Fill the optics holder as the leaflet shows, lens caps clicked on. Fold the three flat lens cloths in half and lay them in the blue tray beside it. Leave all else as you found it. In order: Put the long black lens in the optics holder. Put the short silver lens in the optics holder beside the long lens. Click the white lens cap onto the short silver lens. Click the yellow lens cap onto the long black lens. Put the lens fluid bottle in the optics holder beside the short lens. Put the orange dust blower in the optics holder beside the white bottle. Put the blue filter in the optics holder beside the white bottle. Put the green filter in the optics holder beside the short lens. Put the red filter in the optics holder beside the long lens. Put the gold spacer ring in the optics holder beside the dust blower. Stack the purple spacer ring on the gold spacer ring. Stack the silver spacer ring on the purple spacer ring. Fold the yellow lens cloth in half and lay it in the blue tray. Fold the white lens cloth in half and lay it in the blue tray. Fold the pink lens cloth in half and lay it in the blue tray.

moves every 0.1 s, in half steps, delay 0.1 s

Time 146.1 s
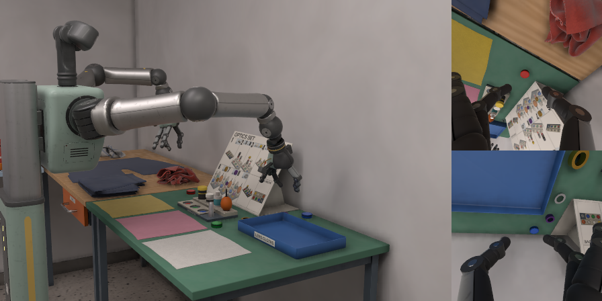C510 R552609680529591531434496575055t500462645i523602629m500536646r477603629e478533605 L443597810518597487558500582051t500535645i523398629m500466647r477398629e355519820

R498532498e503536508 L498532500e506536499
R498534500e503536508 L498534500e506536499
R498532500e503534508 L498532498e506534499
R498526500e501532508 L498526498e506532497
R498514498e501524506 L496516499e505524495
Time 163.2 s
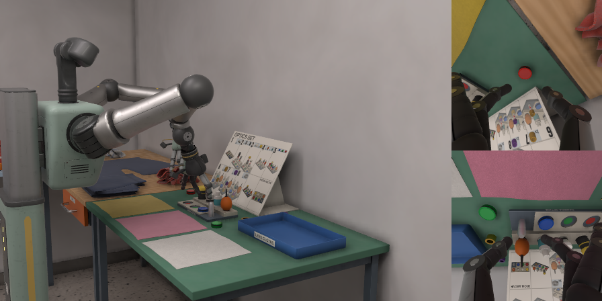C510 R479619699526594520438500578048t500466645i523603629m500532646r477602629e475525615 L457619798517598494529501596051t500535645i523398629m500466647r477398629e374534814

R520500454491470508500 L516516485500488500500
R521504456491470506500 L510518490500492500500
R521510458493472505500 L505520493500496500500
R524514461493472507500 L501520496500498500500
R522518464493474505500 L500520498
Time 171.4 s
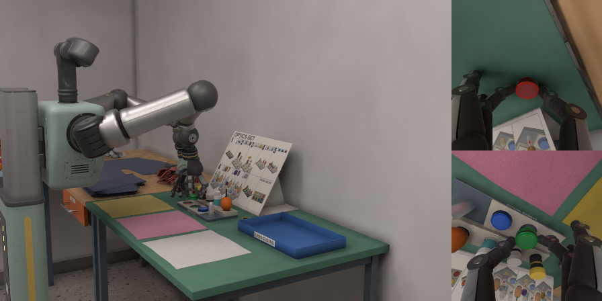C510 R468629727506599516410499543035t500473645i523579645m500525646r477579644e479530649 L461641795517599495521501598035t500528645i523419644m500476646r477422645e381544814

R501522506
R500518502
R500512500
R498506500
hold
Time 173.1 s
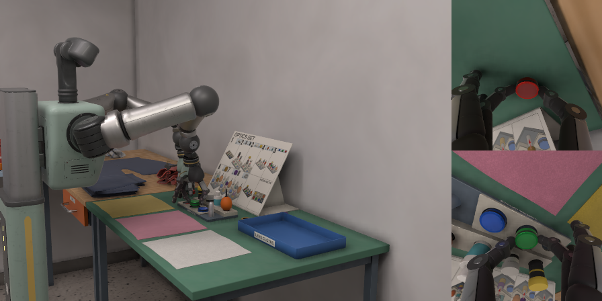C510 R469635729507598516410499543035t500473645i523579645m500525646r477579644e480533651 L461641795517599495521501598035t500528645i523419644m500476646r477422645e381544814

R498506500
hold
hold
hold
R498500498
R498502500
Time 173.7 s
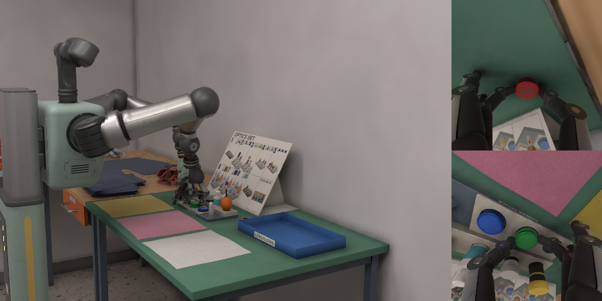C510 R469636730507598516410499543035t500473645i523579645m500525646r477579644e480534651 L461641795517599495521501598035t500528645i523419644m500476646r477422645e381544814

R500504500
R500506498
hold
hold
R500502498t500506498m500490497
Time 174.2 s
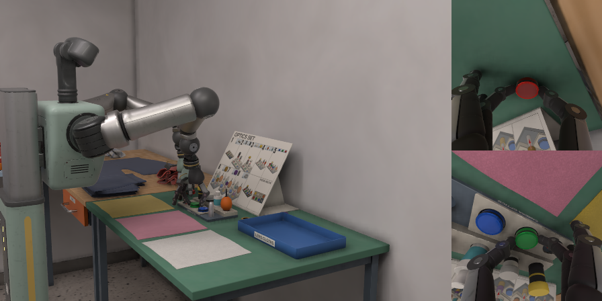C510 R469636730507598516410499543034t500473645i523579645m500525646r477579644e480534652 L461641795517599495521501598035t500528645i523419644m500476646r477422645e381544814

Rt500502499m500496499
R498500498t500499500m500500501
Rm500501500
Rt500499501
Rt500499500
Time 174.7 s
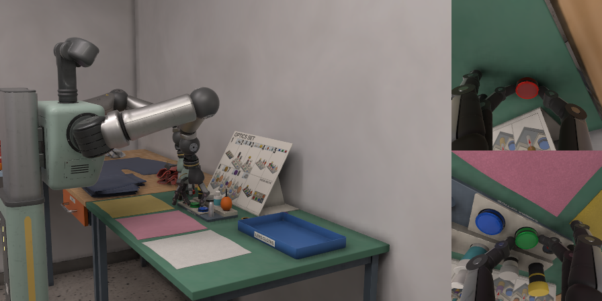C510 R469636730507598516410499543038t500472645i523579645m500528647r477579644e480534652 L461641795517599495521501598035t500528645i523419644m500476646r477422645e381544814

Rt500496500m500502500
Rt500494500m500504500
Rt500494500
Rt500495500m500502500
hold
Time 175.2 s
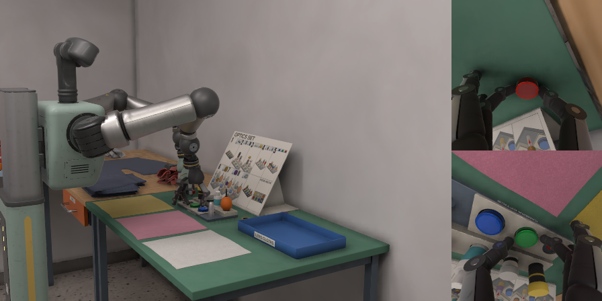C510 R469636730507598516410499543046t500467644i523579645m500531647r477579644e480534652 L461641795517599495521501598035t500528645i523419644m500476646r477422645e381544814

R500496498 L500496498
R500492498 L500492498
R498484498t500500501i500507496r500507497 L498488498
R497476494t500501501i500513492r500513493 L498482498
R494466489i500517489r500514492 L497478496
R493460481t500501500i500513491r500513491 L495476493
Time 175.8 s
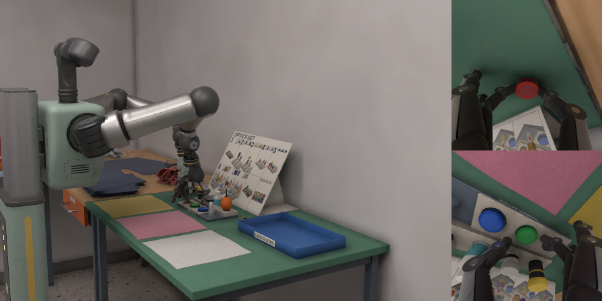C510 R469633729506598516409499542047t500466645i523588640m500531647r477588640e480532650 L461638795517598495521501598035t500528645i523419644m500476646r477422645e380543814

R491460469i500510492r500511491e493472473 L491476485
R489460459500498500500i500507495r500509493 L490474477
R493462448500494500500 L486474468
R502468441498492500500 L483474460
R515474434498490500500i500501499 L482474454
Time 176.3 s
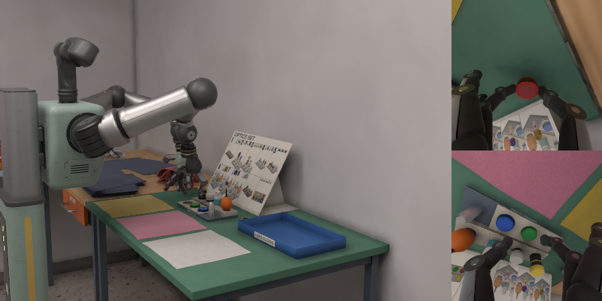C510 R467622719506598517408499540047t500467645i523602630m500531647r477603629e478525637 L459632790517598495521501598035t500528645i523419644m500476646r477422645e378539814

R527482430498486500500 L481476450
R534490427498484500500 L481482447
R541494430498482500500e491508422 L484484442
R549496433498478500500e488508429 L488488439
R552498436498478500500e488512439 L489492437
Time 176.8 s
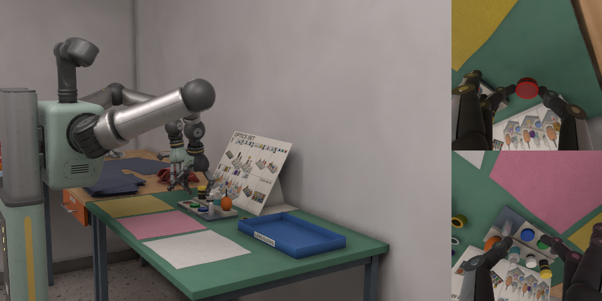C510 R476619700503599516403499526047t500467645i523603629m500531647r477602629e476527615 L454627776517598496521501598035t500528645i523419644m500476646r477422645e380537812

R559500441498476500500e489514449 L491494435
R564502448498472498500e494516463 L492496432
R568506458498472498500e496510478 L499498433
R565510466498472498500 L504500438
R564508481498474498500 L511502443e539496469
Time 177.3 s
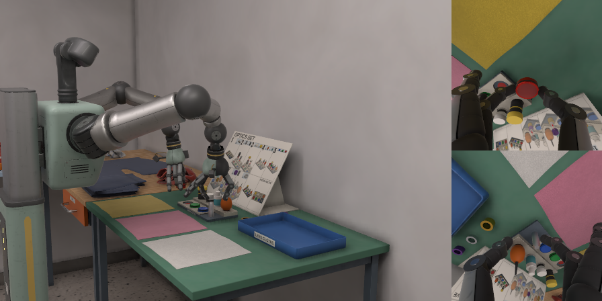C510 R494620687499599516400499502047t500467645i523603629m500531647r477602629e474531606 L454626758517599496521501598035t500528645i523419644m500476646r477422645e388536807

R561510491498476498500 L515504447e541496467
R559514502498476498500 L520508454
R554516507500480500500 L520512462
R545520513500484500500 L517518471
R536522510500486498500e518524535 L515520479
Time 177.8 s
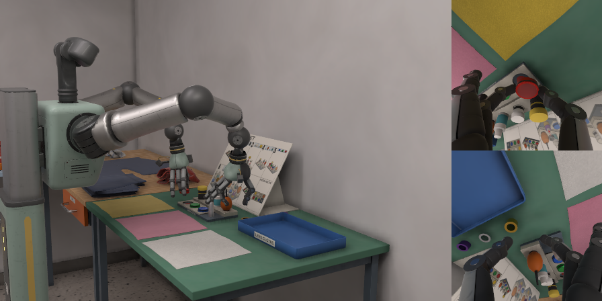C510 R510624686496599514402498480047t500467645i523603629m500531647r477602629e477531614 L459629745516599495521501598035t500528645i523419644m500476646r477422645e398537798

R524524508500492498500e515526526 L508520488
R515524506500496498500e512520524 L503520493
R507516505 L501516496
R503510504 L500510498
hold
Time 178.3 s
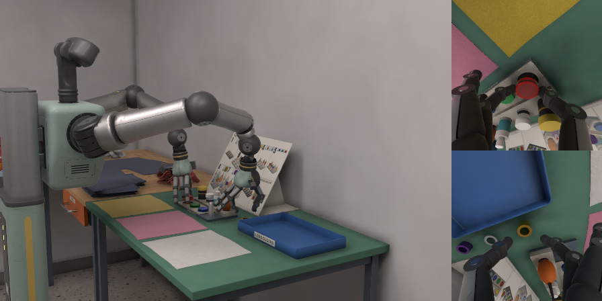C510 R516630688495599513403499474047t500467645i523603629m500531647r477602629e480536618 L461634742516599495521501598035t500528645i523419644m500476646r477422645e401540797

hold
hold
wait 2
R496496503
hold
hold
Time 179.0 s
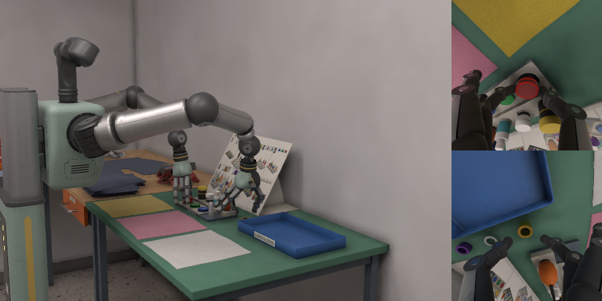C510 R516631688496599514403499474047t500467645i523603629m500531647r477602629e480536618 L461634742516599495521501598035t500528645i523419644m500476646r477422645e401540797

R496498501
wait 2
R498500500 L498500500
R498504500
R498508500 L498502502
R498510502 L496504503
R498512502 L496504503
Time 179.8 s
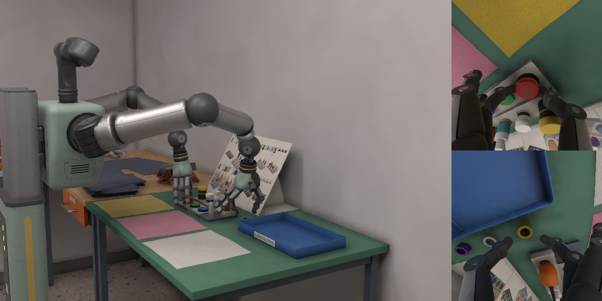C510 R516632688496599514403499474047t500467645i523603629m500531647r477602629e480537618 L461635743516599495521501598035t500528645i523419644m500476646r477422645e401540797

R498514502 L498504502
R498516502 L498504502
R498514502
R498514500 L498502500
R496512501 L498502500
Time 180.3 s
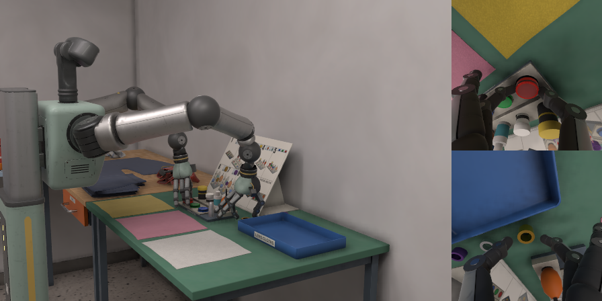C510 R516637689496599514403499474047t500467645i523603629m500531647r477602629e481539619 L461636743516599495521501598035t500528645i523419644m500476646r477422645e401541797

R496510501 L496502501
R498508500 L496502501
R498504500
R498502500
hold
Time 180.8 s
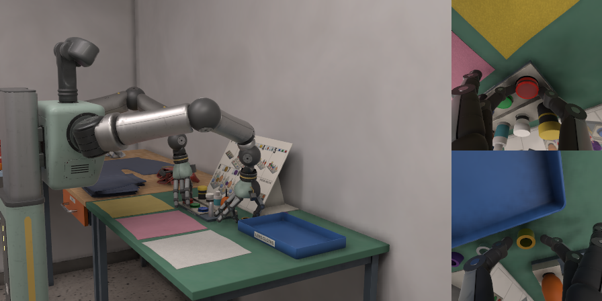C510 R516639689496599514403499474047t500467645i523603629m500531647r477602629e481540619 L461636743517598496521501598035t500528645i523419644m500476646r477422645e401541797

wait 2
Rt500504500m500497500 Lt500495499m500507499
Rt500505500m500495500 Lt500499500m500501500
Rt500505500m500495500 Lt500501500m500499500
Rt500505500m500495500 Lt500501500
Rt500505500m500495500 Lt500502500m500499500
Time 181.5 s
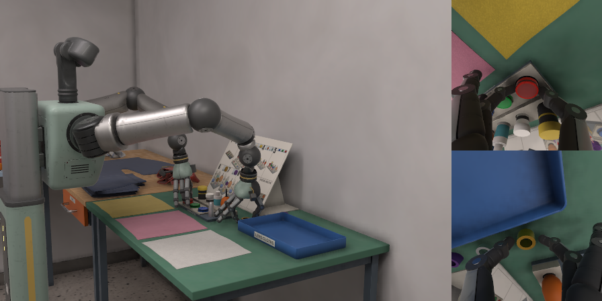C510 R516639689496599514403499474038t500471645i523603629m500526647r477602629e481540620 L461636743517598495521501598037t500528645i523419644m500474647r477422645e401541797

Rt500505500m500495500 Lm500499500
Rt500505500m500495500 Lt500506500m500496500
Rt500505500m500495500 Lt500506500m500495500
Rt500502499m500498499 Lt500506500m500495500
Rt500505498i500497503m500493497r500499501 Lt500505500m500496500
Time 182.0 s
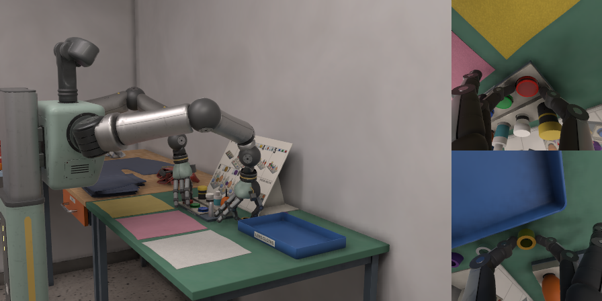C510 R516639689496599514403499474028t500476645i523603629m500522647r477602629e481540620 L461637743517599495521501598044t500532645i523419644m500471646r477422645e401541797

Rt500508497i500494505m500488495r500495504
Rt500508497i500494505m500487495r500493506 Lm500497500
Rt500508497i500494505m500487496r500494505 Lt500501501i500480486r500475484
Ri500494505r500494505 Lt500499500i500479485m500503500
Rt500508498i500494505r500494505 L496500499t500495500i500486490m500509499r500484490
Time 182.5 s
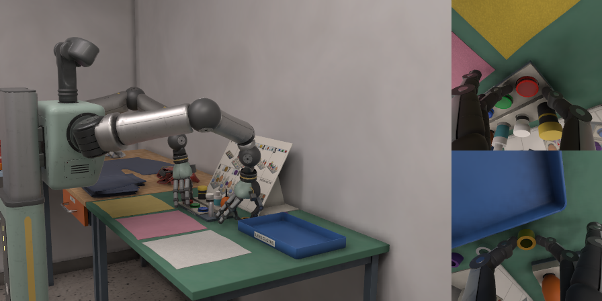C510 R516640689496599514403499474026t500477644i523596635m500520646r477596635e481540620 L461637743517599495521501598050t500535645i523410638m500468646r477410638e401541797

Ri500493505r500494504 Lt500491499i500502502m500514498r500503502
Lt500490499i500506504r500506505
Rr500496502 Lt500501500i500495496m500493501r500496496
Rr500495503 Lt500504501m500489502
Ri500499501r500495503 Li500493495m500489502
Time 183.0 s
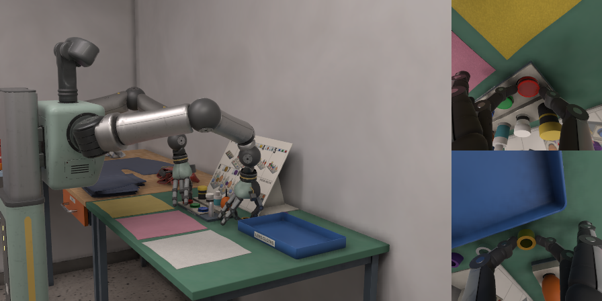C510 R516640689496599514403499474026t500476645i523589640m500520646r477588640e481540619 L461637743517599496521501598039t500530644i523402633m500474646r477402633e401541797

Rr500495503 Lt500504501m500494501r500497498
hold
Lt500503500
hold
hold
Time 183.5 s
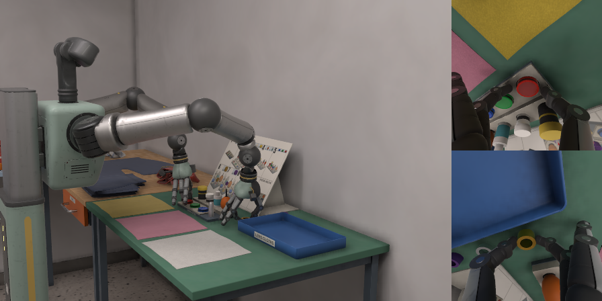C510 R516640689496599514403499474026t500476645i523587641m500520646r477582644e481540619 L461636743516599495521501598049t500534645i523398629m500468647r477397629e401541797

R498494500 L498498502
R498490500 L498494502
R496482501 L498488500t500500501m500499500
R496474501 L496482499t500499500m500501500
R492468499500502500500 L496478501t500498500m500502500
R487464498500506500500 L496476501
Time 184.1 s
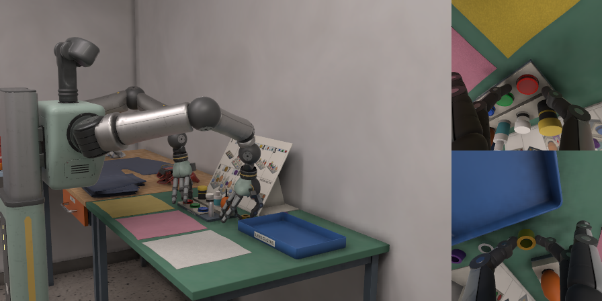C510 R516635689496599514403499475026t500476645i523587641m500520646r477582644e481538618 L461634743517599495521501598050t500535645i523398629m500467647r477397629e401539797

R479460496500512500500 L494472499
R469456495500516500500 L492470499
R461456495498520500500 L488468500
R455458498500524500500e488482480 L482466499e490476500
R452466502500528500500 L478466500
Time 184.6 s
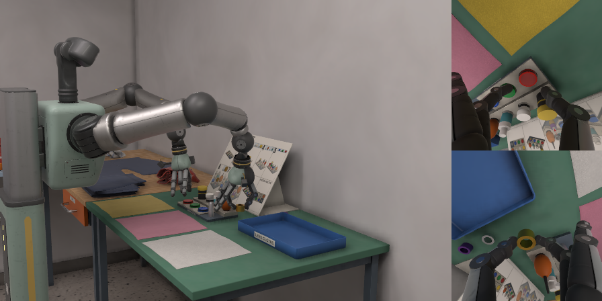C510 R509625687498599514401499489026t500476645i523587641m500520646r477582644e477534612 L459626743517599495521501598048t500534645i523398629m500468647r477397629e398534798

R450470507500530502500 L476466500500502500500
R452476514500528502500 L472468501500506502500e482470503
R451482521500528500500 L468468503502510502500e477456498
R451488525498528500500 L462468504503512504500e476462502
R454492526498526500500 L458470505501514504500e477476506
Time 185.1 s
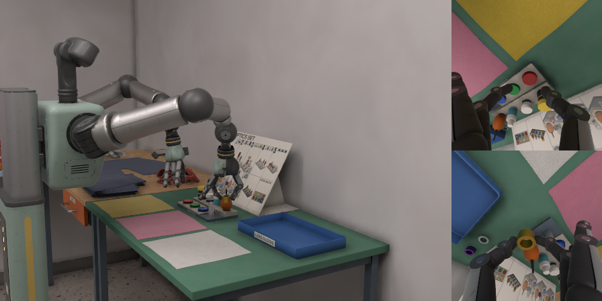C510 R496619690502599514401499516026t500476645i523587641m500520646r477582644e476532610 L452618743516599496527500596048t500533645i523398629m500468647r477397629e392525799

R459494531500522502500 L458472505501516504500
R465500532500518502500 L456474505503518506500
R471504531500514500500 L456474504503518506500
R475506529500512500500 L456474504503518506500e474472502
R482506523502508500500 L460476503501516506500e471462497
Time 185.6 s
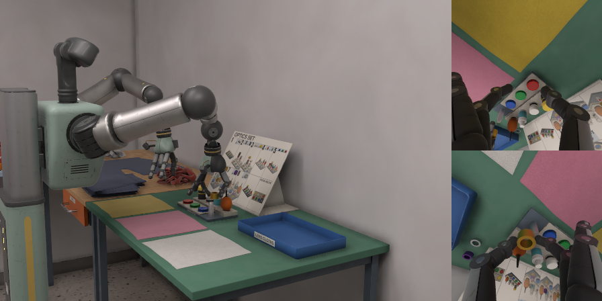C510 R487619698504599513406499534026t500476645i523587641m500520646r477582644e478531618 L441610744511599495542500591048t500533645i523398629m500468647r477397629e385519801

R487508517502506500500 L466478502501514504500e475470498
R492506510 L474484502500510502500
R495504507 L484490501500506502500
hold
hold
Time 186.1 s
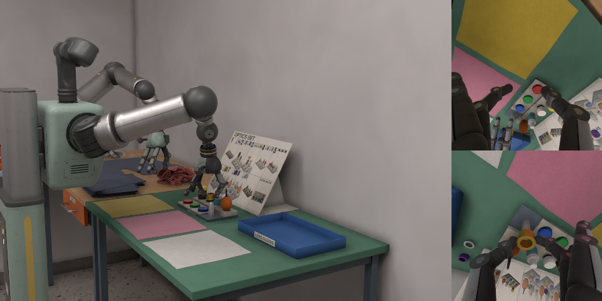C510 R485621702504599513407499537026t500476645i523587641m500520646r477582644e479532620 L434606745507600495550500586048t500533645i523398629m500468647r477397629e380515801

L498498500
hold
hold
R498504500
R498510500
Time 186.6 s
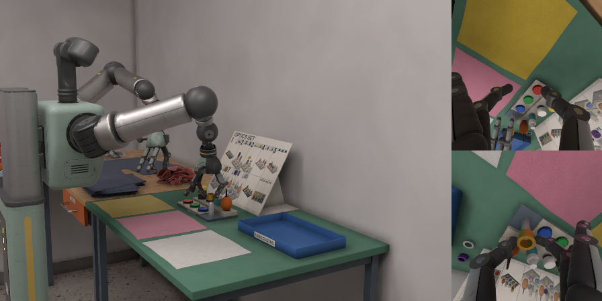C510 R485621702504599514407499537026t500476645i523587641m500520646r477582644e479532620 L434606745507600495550500586048t500533645i523398629m500468647r477397629e380515801

R498512500
R498510500
R498512500
R498514498
R500514498
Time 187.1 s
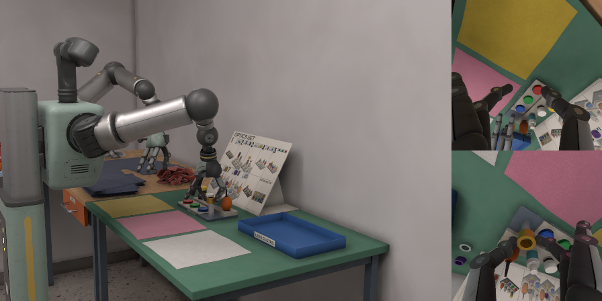C510 R485625702504599514407499537026t500476645i523587641m500520646r477582644e480534621 L434606745507600495550500587048t500533645i523398629m500468647r477397629e380515801

R500514498
R498514500
R498512500
R498508500
R498504500
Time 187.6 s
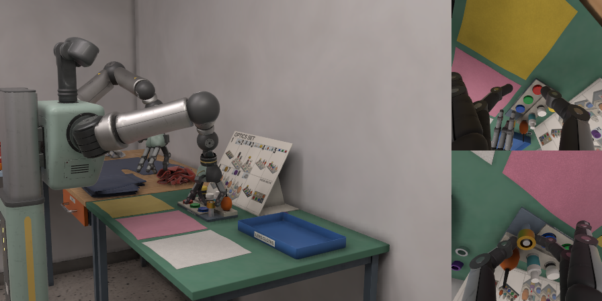C510 R485629702504599514407499537026t500476645i523587641m500520646r477582644e480536621 L434606745507600495550500587048t500533645i523398629m500468647r477397629e380515801

hold
hold
hold
R498506498e499498508
R498514498
R498518500
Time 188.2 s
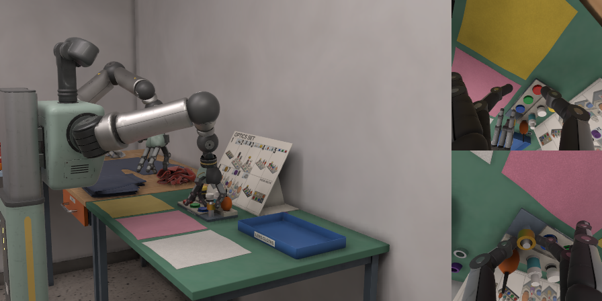C510 R485631702504599514407499537026t500476645i523587641m500520646r477582644e480536622 L434606745507600495550500586048t500533645i523398629m500468647r477397629e380515801

R498518500
R498516500
R496514499
R496512499
R498508500
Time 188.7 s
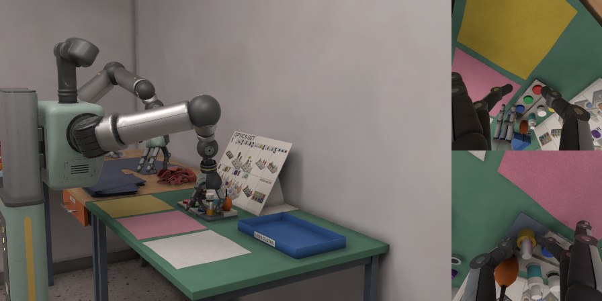C510 R485636702504599514407499537026t500476645i523587641m500520646r477582644e481539622 L434606745507600495550500587048t500533645i523398629m500468647r477397629e380515801

R500506500
hold
hold
hold
Rt500504499m500494499
Rt500499500i500501500m500499500
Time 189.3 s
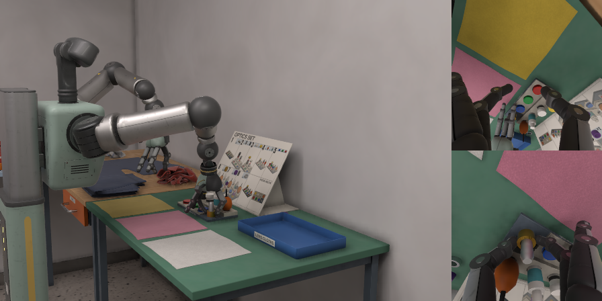C510 R485637702504599514407499537026t500476645i523587641m500520646r477582644e481539623 L434606745507600495550500587048t500533645i523398629m500468647r477397629e380515801

Rm500501500
Rt500499500
Rt500499500
Rt500499500i500499501m500501500
Rt500495500m500504500
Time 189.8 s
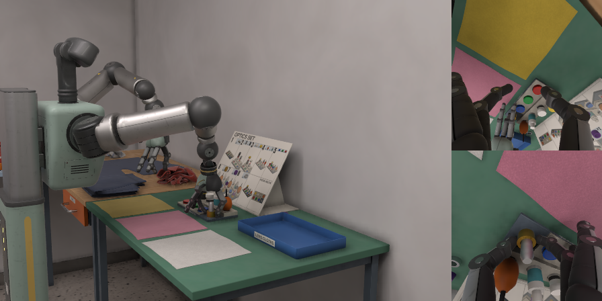C510 R485637702504599514407499537030t500474645i523588641m500522646r477582644e481539623 L434606745507600495550500587048t500533645i523398629m500468647r477397629e380515801

Rt500496500i500499501
Ri500505497m500504500r500507496
R498500500i500510493r500512493
Ri500508494r500511492
Ri500511491m500501500r500509493
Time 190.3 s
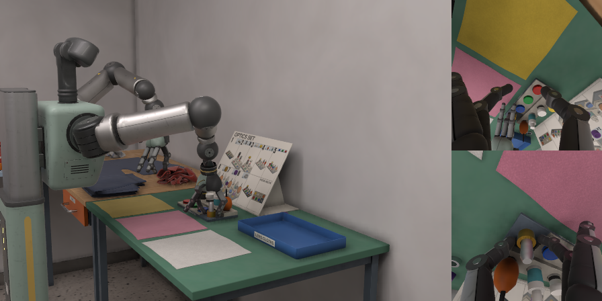C510 R485637702504599514407499537039t500471645i523594637m500527647r477592638e482539623 L434606745507600495550500587048t500533645i523398629m500468647r477397629e380515801

Ri500508493r500509493
Rr500508494
Ri500503497r500505496
Ri500502498r500502498
hold
R498490500t500498500m500502500r500501499
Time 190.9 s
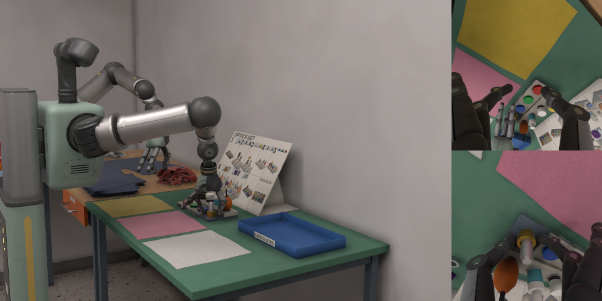C510 R485637702504599514407499537039t500470645i523602629m500528647r477601631e482539623 L434606745507600495550500587048t500533645i523398629m500468647r477397629e380515801

R498476500r500503497
R498464498m500502500
R498460498
R498458498
R502456498
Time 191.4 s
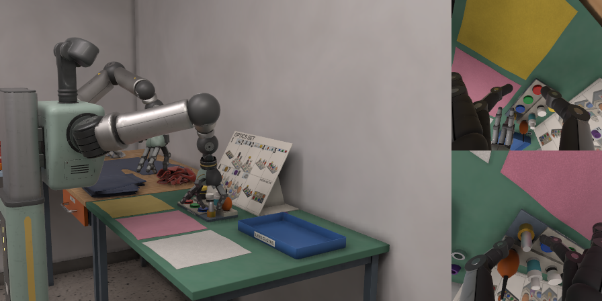C510 R485629702504599514407499537043t500469645i523602629m500530647r477601631e480535621 L434606745507600495550500587048t500533645i523398629m500468647r477397629e380515801

R511456492500496500500e490474490
R522458484502492500500e488478480
R534466474504488499500
R547476466506484499500
R560484459508480499500
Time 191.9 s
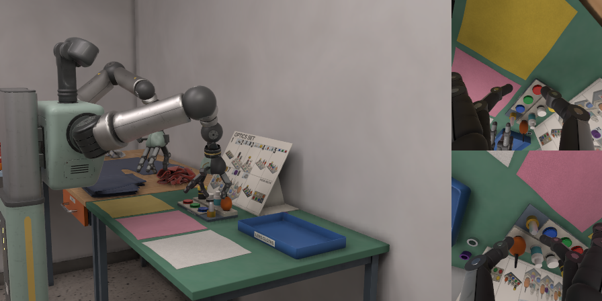C510 R491619698503599516405498530043t500469645i523602629m500530647r477601631e477532613 L434606745507600495550500587048t500533645i523398629m500468647r477397629e380515801

R572488457508476499500
R575494467510474498500
R578498481510474496500
R577504497508476497500
R579506509508476499500e515502540
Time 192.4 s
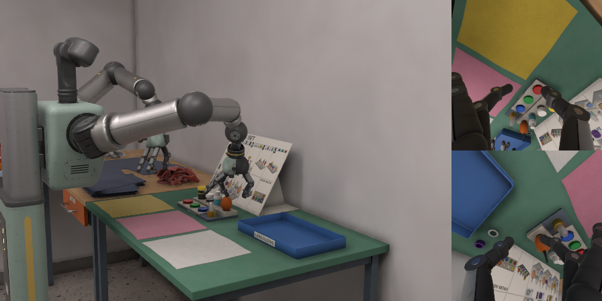C510 R512617690499597525400497508043t500469645i523602629m500530647r477601631e477535608 L434606745507600496550500587048t500533645i523398629m500468647r477397629e380515801

R580510519510476498500e517500552
R577512525510478496500
R570512529506482497500
R564514532504488497500
R558516533
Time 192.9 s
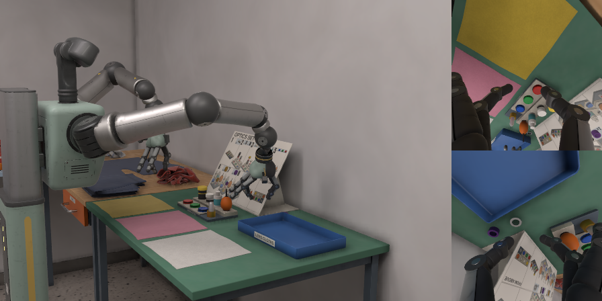C510 R533621696494595531401498487043t500469645i523602629m500530647r477601631e481537625 L434606745507600496550500587048t500533645i523398629m500468647r477397629e380515801

R554518533502498498500
R550518532
R546520531
R537522528
R530522523
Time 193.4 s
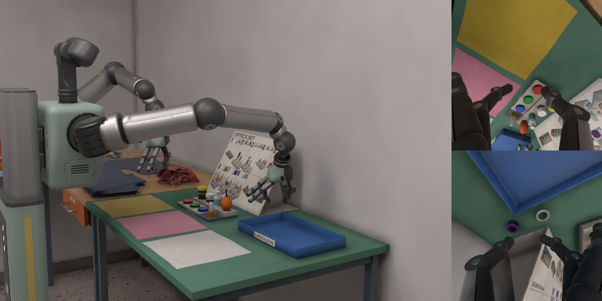C510 R547627705494594532401498485043t500469645i523602629m500530647r477601631e483544648 L434606745507600496550500587048t500533645i523398629m500468647r477397629e380515801

R523522518
R515520514
R506516511
R501508506
R498502502
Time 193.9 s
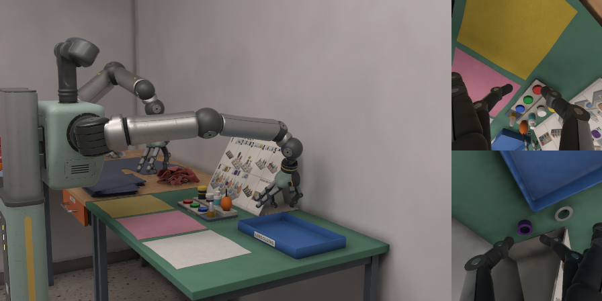C510 R553632710494594532401499486043t500469645i523602629m500530647r477601631e482551659 L434606745507600495550500587048t500533645i523398629m500468647r477397629e380515801

hold
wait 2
R496498499
R496500499
R496508499
R496514499
